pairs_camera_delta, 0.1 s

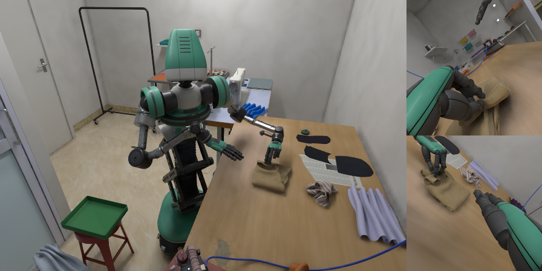R 97 121 1284, 16 87 47, 96 -3 -27, 30, tips 56 104 74, 27 144 97, 4 154 102, -18 145 98, -40 123 85. L 375 153 1442, -24 97 -6, 34 14 93, 0, tips 19 -38 125, 28 -51 126, 5 -48 123, -10 -43 56, -22 -41 51. Base. Camera 1731, -1 -86 -51

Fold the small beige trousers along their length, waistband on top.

R: position x=+4 y=-5 z=+6 rotation rx=+0.4 ry=+0.2 rz=+0.3 grip=-1 thumb thumb_x=+0 thumb_y=-1 thumb_z=+0 index index_x=+0 index_y=+0 index_z=+0 middle middle_x=+0 middle_y=+0 middle_z=+0 ring ring_x=+0 ring_y=+0 ring_z=+0 | L: position x=+2 y=+5 z=+8 rotation rx=-0.2 ry=-0.1 rz=+0.4 thumb thumb_x=+0 thumb_y=-32 thumb_z=-16 index index_x=-8 index_y=+15 index_z=-7 middle middle_x=+0 middle_y=+11 middle_z=-6 ring ring_x=+0 ring_y=+0 ring_z=+0 little little_x=+0 little_y=+0 little_z=+0 | base forward=+0 left=+0 turn_left=+0.0
